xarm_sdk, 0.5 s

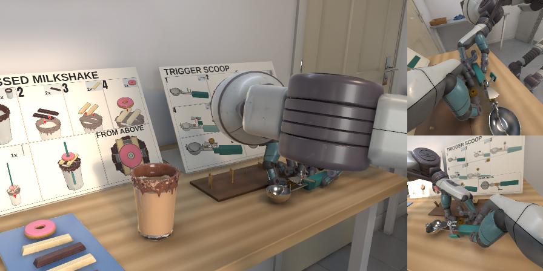R 679 134 22, 9 69 -72, 99 -13 -1, 8, tips 21 38 153, 24 77 155, 9 55 78. L 718 202 3, -40 6 -92, 9 100 3, 17, tips 24 -32 133, 26 -84 135, 8 -55 93. Camera 223 967 396, 70 -66 -29, -68 -73 2
right.set_servo_cartesian([678.9, 133.6, 21.7, -179.3, -44.1, 81.9])
right.set_gripper_position(58)
right.move_thumb(21.3, 37.6, 152.8)
right.move_index(23.5, 76.9, 154.8)
right.move_middle(9.2, 55.4, 78.4)
left.set_servo_cartesian([718.1, 201.5, 3.1, 178.1, -23.7, 175.5])
left.set_gripper_position(119)
left.move_thumb(24.0, -32.3, 133.1)
left.move_index(25.6, -84.4, 135.1)
left.move_middle(8.2, -54.6, 93.0)

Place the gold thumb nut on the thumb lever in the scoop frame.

right.set_servo_cartesian([679.2, 133.6, 21.2, -179.3, -44.1, 82.0])
right.set_gripper_position(0)
right.move_thumb(25.4, 70.9, 140.1)
right.move_index(29.7, 45.7, 141.3)
right.move_middle(9.2, 54.7, 78.9)
left.set_servo_cartesian([719.0, 202.8, 0.6, 178.4, -24.0, 175.4])
left.set_gripper_position(116)
left.move_thumb(23.9, -32.4, 133.1)
left.move_index(25.1, -84.4, 135.2)
left.move_middle(8.1, -54.7, 93.0)
